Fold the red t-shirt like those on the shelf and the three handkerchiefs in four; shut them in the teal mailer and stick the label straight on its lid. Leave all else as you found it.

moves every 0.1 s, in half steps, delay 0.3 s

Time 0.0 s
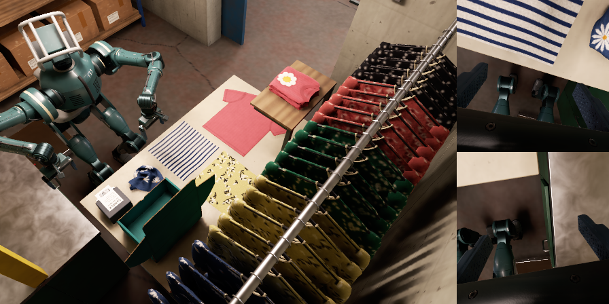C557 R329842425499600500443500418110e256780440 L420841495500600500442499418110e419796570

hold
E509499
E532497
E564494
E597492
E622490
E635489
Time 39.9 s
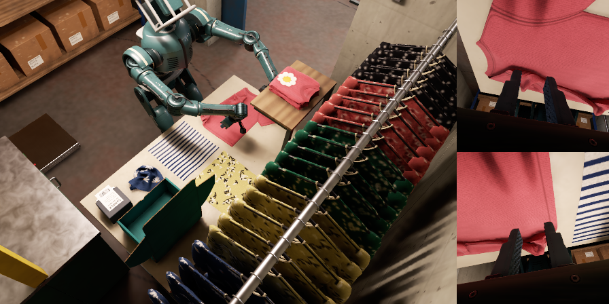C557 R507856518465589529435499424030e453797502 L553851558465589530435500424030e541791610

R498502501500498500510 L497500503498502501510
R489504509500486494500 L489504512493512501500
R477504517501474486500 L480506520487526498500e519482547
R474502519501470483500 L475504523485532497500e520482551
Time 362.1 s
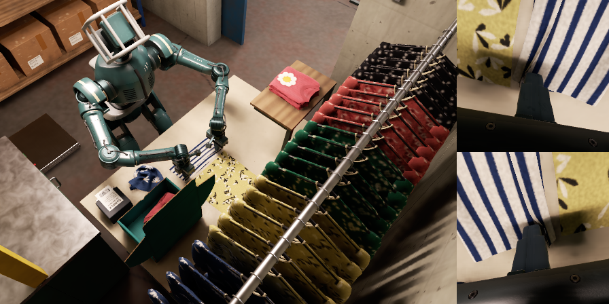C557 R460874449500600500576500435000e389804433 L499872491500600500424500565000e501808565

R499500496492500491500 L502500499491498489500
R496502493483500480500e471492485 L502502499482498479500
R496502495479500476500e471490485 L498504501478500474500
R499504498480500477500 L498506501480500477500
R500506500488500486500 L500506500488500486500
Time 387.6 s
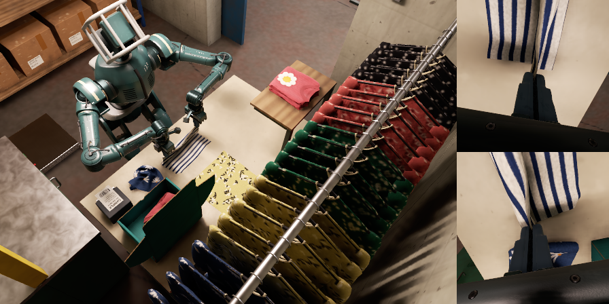C557 R434856470500600500576500435002e374799427 L469854516500600500424500565003e505805583

R479512518 L474512522
R491504505
hold
R500500500
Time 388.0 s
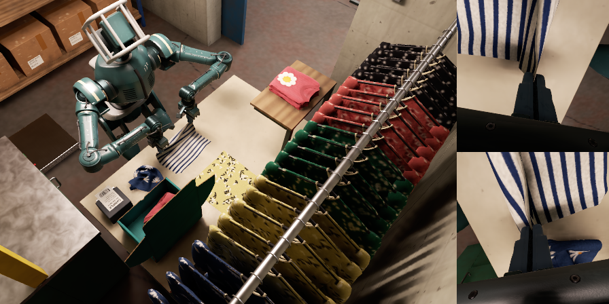C557 R427858476500600500576500435002e372801426 L462857523500600500424500565003e505806585

hold
hold
hold
R501500502
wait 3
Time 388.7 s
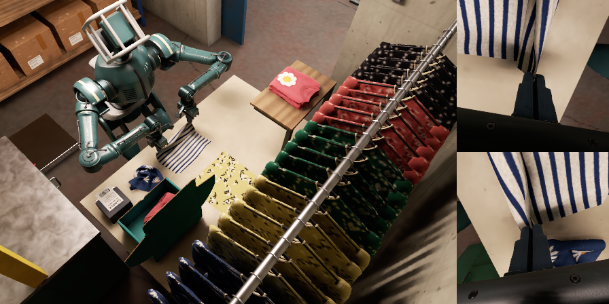C557 R427858476500600500576500435002e372801426 L461857523500600500424500565003e505806585

R511498488 L509500489502498499500
R523496478500502500500 L520500477
R530500471 L529504472
R535508470 L533510471
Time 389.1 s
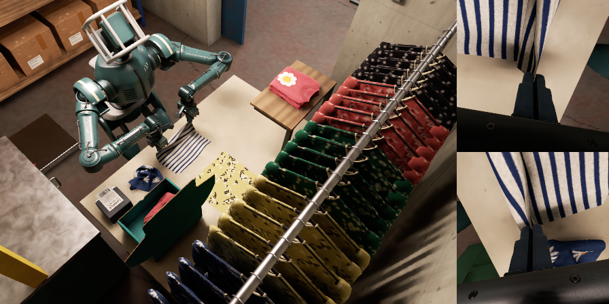C557 R428858475500600500576500435002e372801426 L462857522500600501424500565003e505806584

R535516470 L533518471
R533524471 L533526471
R533532474 L533532471
R532538475 L532536475
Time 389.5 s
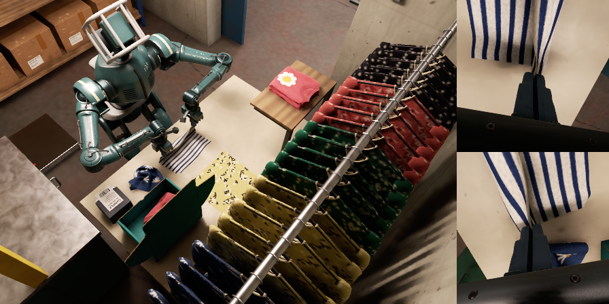C557 R435860469499600500576501435002e374802427 L469859516500600501423499564003e504806582

R526542478 L527538479
R523540480 L521538482
R517534486e510510505 L517534486
R513528491e504504502 L512530490
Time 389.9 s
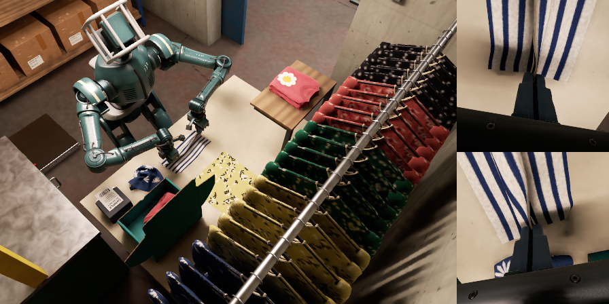C557 R442868463499600500576500435002e376805428 L476867511500600501423499564003e503810580

R509520495500500497500 L508520493
R503512497502500499511 L503512497499500498511
R503508495500500500500 L505506496
R506508492500500500518 L509502492500500500514
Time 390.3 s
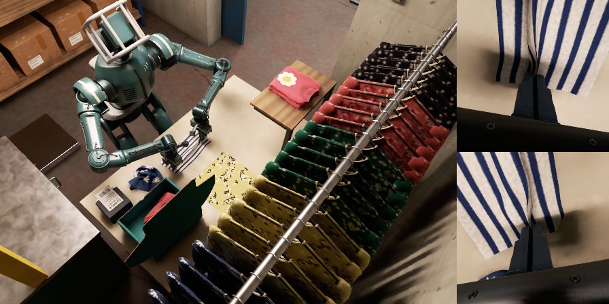C557 R445874461500600500576500435002e378807429 L479873508500600501423500564003e503812579

R509502492500500500500 L509500492
R509498495500500500509 L508500493498500501508
R507498496 L508500493
R506498495500500500508 L506500495500500500508
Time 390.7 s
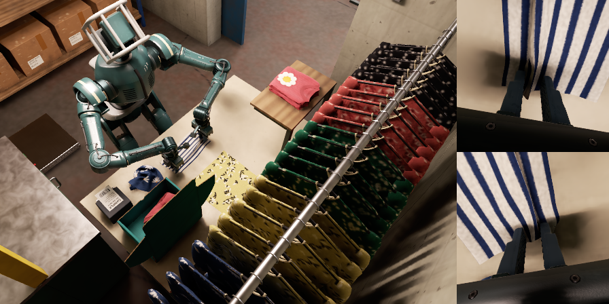C557 R446875460500600500576500435021e379808430 L480874507501600501423500564022e503813578

R508500493 L506500495
R508500493500500500506 L506500495500500500506
R506500495 L506500495
R505500496 L506498495
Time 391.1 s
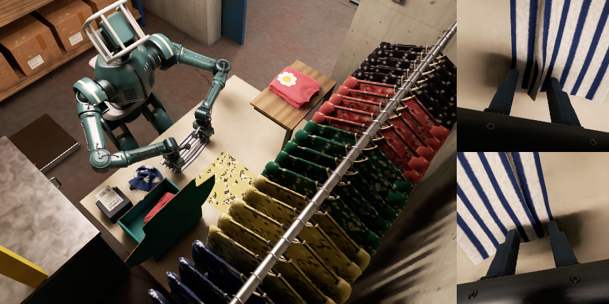C557 R448875458500600500576500435037e380808430 L482874506500600500424500564038e502813578

hold
R502498499
R500490500 L500492500
R500480500 L500482500
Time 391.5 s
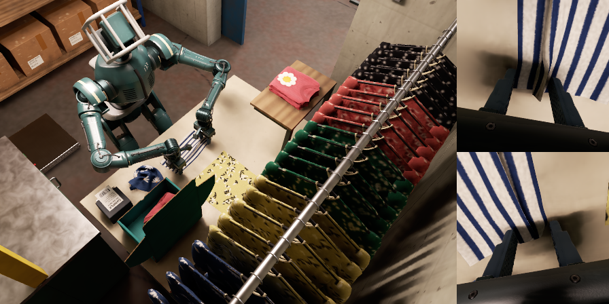C557 R449875458500600500576500435043e380808430 L483874505500600500423500564044e502812577

R499468498 L500468500
R497462500 L500462500
R498476501 L500474500
R500492500
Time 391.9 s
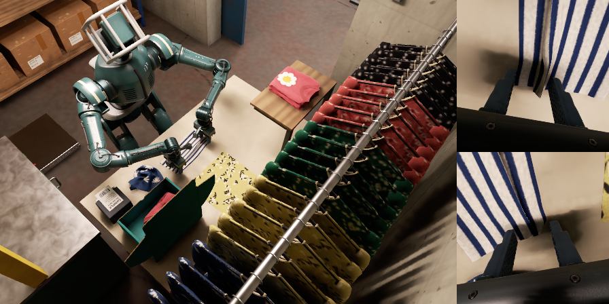C557 R449871457500600500576500435043e380806430 L483870505500600500423500564044e503811577

hold
hold
R504498510500514500503 L505496506500500500497
R507496520500530500500 L512490511498500501500
R508494525500534500500 L515488511
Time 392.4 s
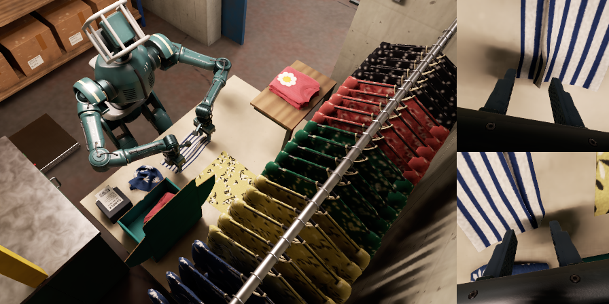C557 R449868457500600500576500435043e380804429 L483866505500600500423500564044e503809577

R508494525500534500500 L515490511497502503500e504486517
R508494525500534500500 L513490512
R508492525500534500500 L513490512498500501500
R507492523500536500500e517496507 L515488511498500501500
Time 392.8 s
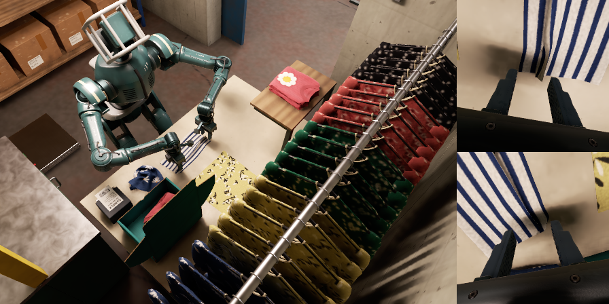C557 R450867461500600500561500421046e383805431 L485864507500600499424500564041e504808581

R507494523500536500500e517494507 L515488511497500503500
R507494523500534500500 L513488512
R508494525502534499500 L513490512498500501500
R508498522502534499500 L515490511497500503500
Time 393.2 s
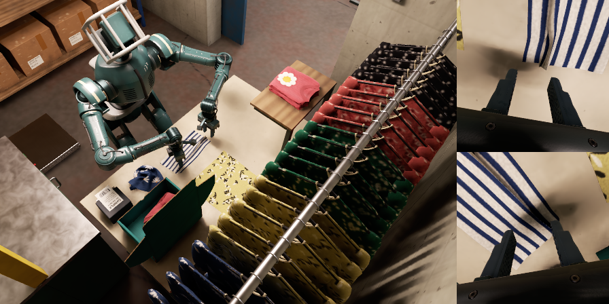C557 R452865467500600499538499407046e386805432 L488862509498600498424500565041e505806585

R507502523500534500500 L516492510
R508506525501534502500 L518492511497500503500
R507508523501534502500 L519492510
R507508523500534500500 L518494508498500504500
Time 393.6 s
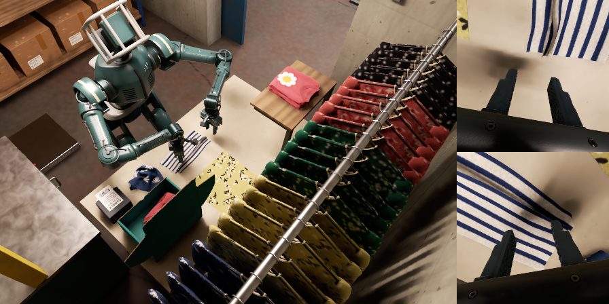C557 R454864472500600500512500401046e390806434 L491860512496600495424500565041e505805589

R507508523502534499500 L518494508
R507508523502534499500 L519492510497500503500
R507508523500534500500 L516492510
R505508524500534500500 L516492510497500503500
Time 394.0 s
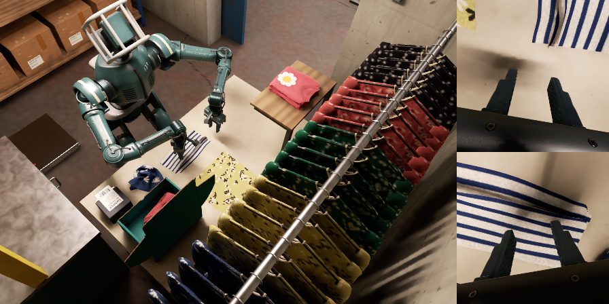C557 R455866477500600500486500401046e393808437 L496858514494600494424500565041e505804593

R507506526500534500500e515504511 L518492508497500503500
R507506523500534500500e515502511 L519494510497500503500
R508510522500532500500 L518494511
R504522517500524500500 L517494514498500501500
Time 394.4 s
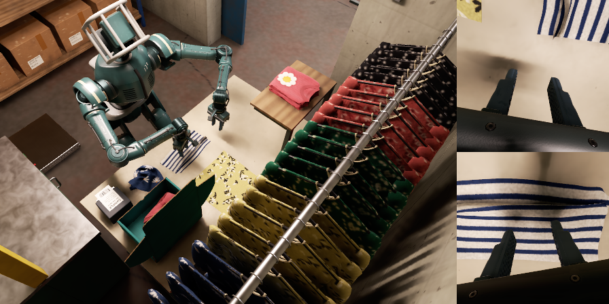C557 R457868483500600500461500408046e397810439 L499856516492599491424500565041e504804596

R500532513502514499500 L519496516
R498524507 L512500511
R501508502500502500500
R500500500
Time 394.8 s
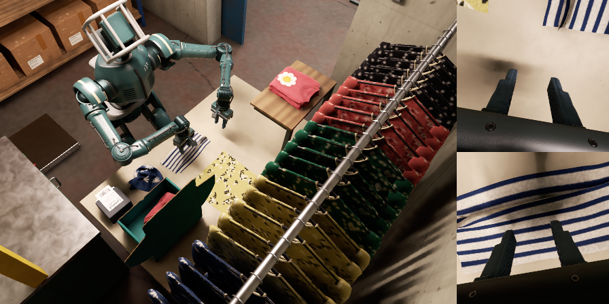C557 R458871487500600500443500418046e399813442 L503855519491599490424500565041e504803600

hold
hold
R500504500
R500506500500498500500
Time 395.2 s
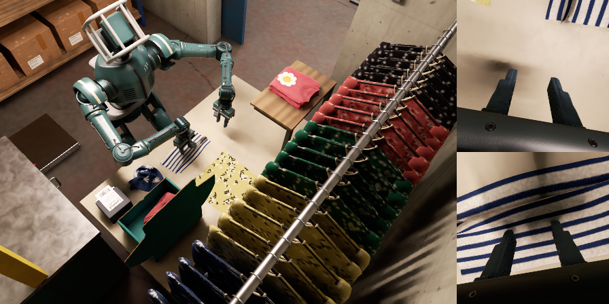C557 R458873487500600500441500419046e399814442 L504855520491599490424500565041e504803600

R500508500
R500508500
R500508500
R500508500
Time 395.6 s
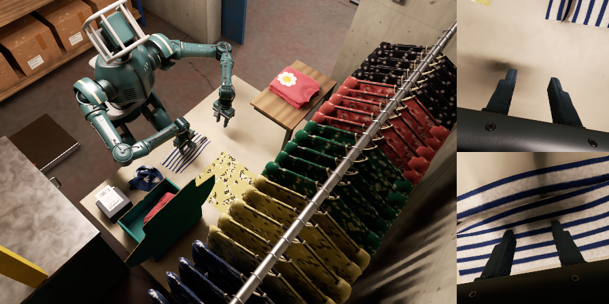C557 R458874487500600500442500419046e399814442 L504855519491599490424500565041e504803600

R500508500
R500506500
R500506500
R500508500
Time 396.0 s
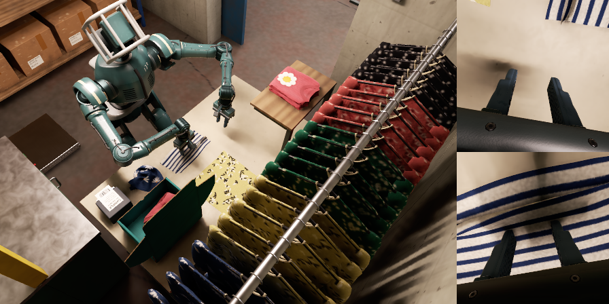C557 R458876488500600500442500419046e398815442 L504855519491599490424500565041e504803600

R500510500
R500508500500500500493
hold
hold
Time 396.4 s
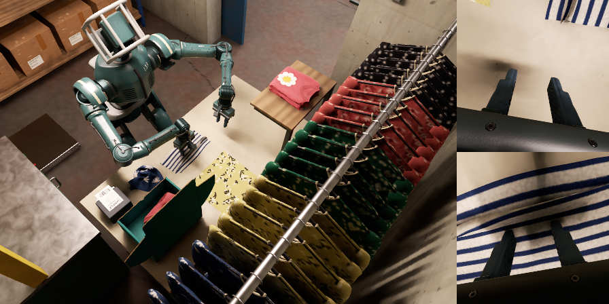C557 R458876488500600500442500419046e398815443 L504855520491599490424500565041e504803600

hold
R499506498500500500494
hold
R500506500500500500494
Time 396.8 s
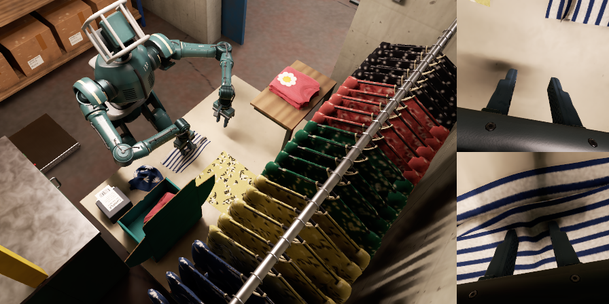C557 R458876488500600500442500419039e398815443 L504855520491599490424500565041e504803600

hold
R500508500500500500494
hold
R497506500
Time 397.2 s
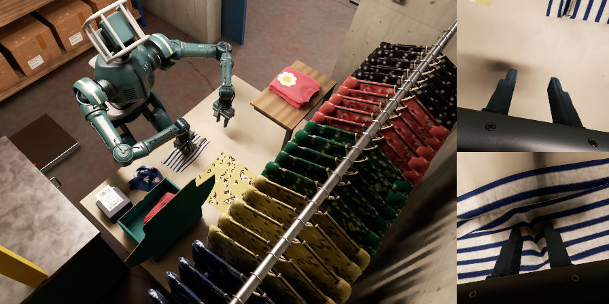C557 R458876487500600499442500419028e398815443 L504855520491599490424500565041e504803600

hold
R499508498500500500493
hold
hold
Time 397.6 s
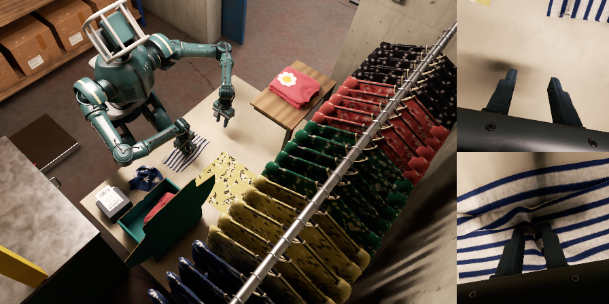C557 R458876487500600499442500419023e398815442 L504855519491599490424500565041e504803600

R498506501
R498508501501502502494
hold
R499506498500500500494
R500506500500500500494
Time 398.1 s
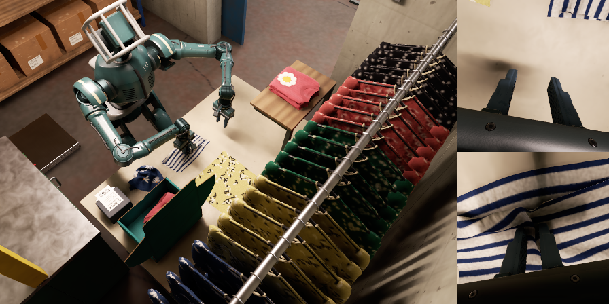C557 R458876487500600499442500419013e398815442 L504855519491599490424500565041e504803600

hold
R498508501
hold
hold
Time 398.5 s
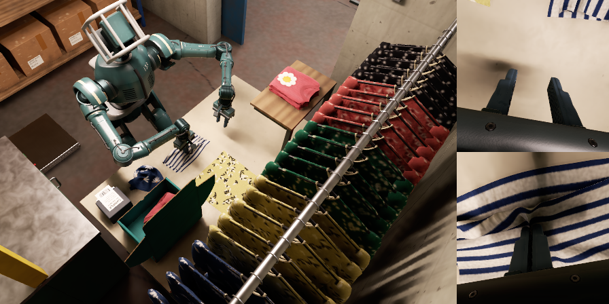C557 R458876487500600500441500419002e398815443 L504855519491599490424500565041e504803600

hold
hold
hold
R500506500
hold
hold
R498508501
hold
hold
hold
hold
R500506500
hold
hold
R498508501
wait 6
R500506500
hold
hold
R498508501
hold
hold
hold
hold
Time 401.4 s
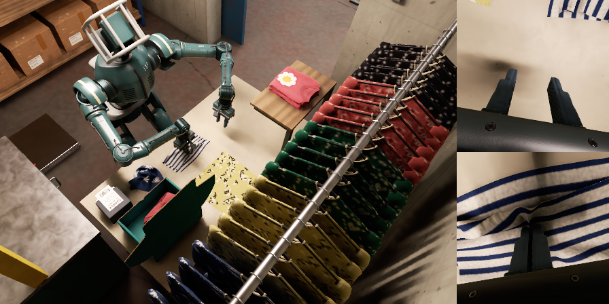C557 R458876487500600500441500419002e398815443 L504855520491599490424500565041e504803600

hold
hold
R500506500
hold
hold
R498508501
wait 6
R500506500
hold
hold
R498508501
hold
hold
hold
hold
hold
R500506500
hold
hold
R497506500500500500511
R497504500
R497504500503500500517
R499504498
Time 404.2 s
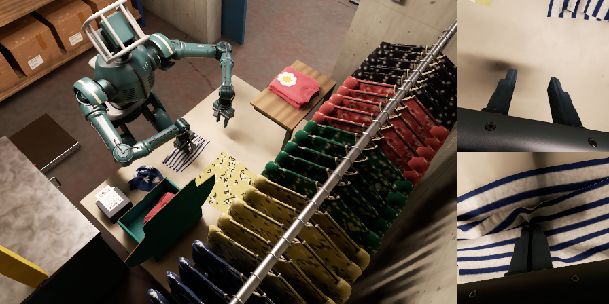C557 R458876487500600500442500419003e398816442 L504855520491599490424500565041e504803600

R499504498500500500500
hold
hold
L500500500
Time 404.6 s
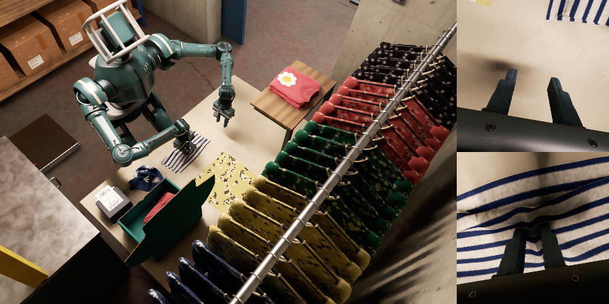C557 R458876488500600501442501419020e398816442 L504855520491599490424500565041e504803600

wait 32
R499502498
hold
hold
hold
hold
hold
hold
hold
hold
hold
hold
hold
R500502500500500500507
hold
hold
R500504500
R500504500500500500507
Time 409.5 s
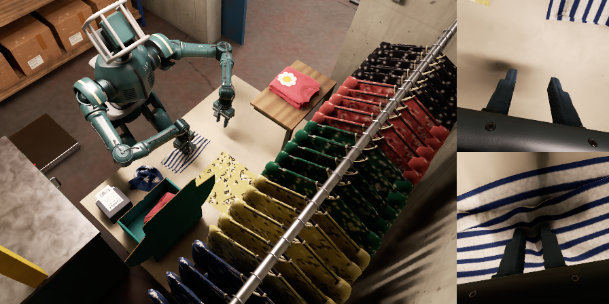C557 R457876487500600500442500419025e398816442 L504855520491599490424500565041e504803600

hold
hold
hold
R499504498500500500506
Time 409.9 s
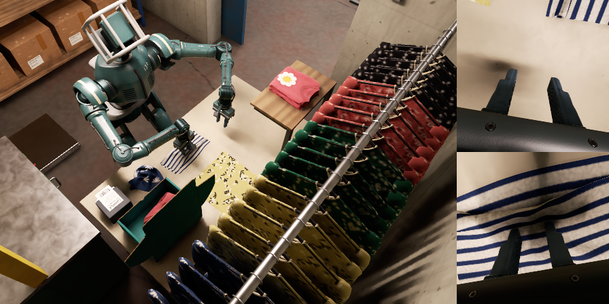C557 R458876488500600500442500419034e398816442 L504855520491599490424500565041e504803600

hold
hold
hold
R499502498500500500504
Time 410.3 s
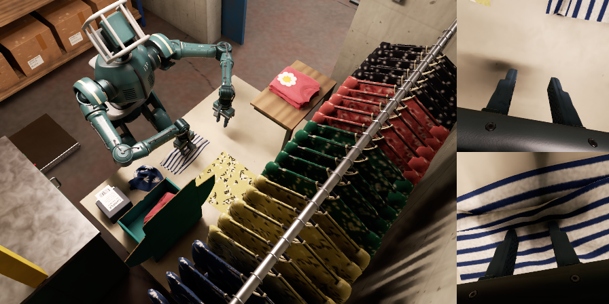C557 R458876488500600500442500419040e398816442 L504855520491599490424500565041e504803600

hold
R500504500
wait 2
R500502500
hold
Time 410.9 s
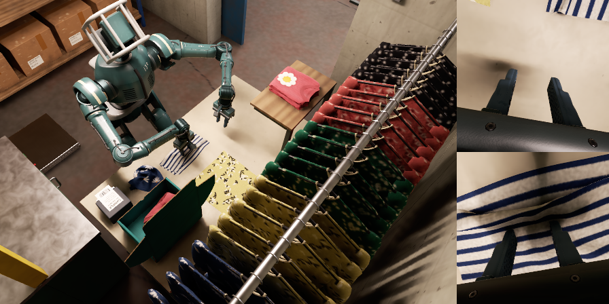C557 R457876487500600500442500419043e398816442 L504855520491599490424500565041e504803600

hold
R500494500
R500488500500500500517
R498484501
R498484504500500500531
R495488504
R495494504500500500533
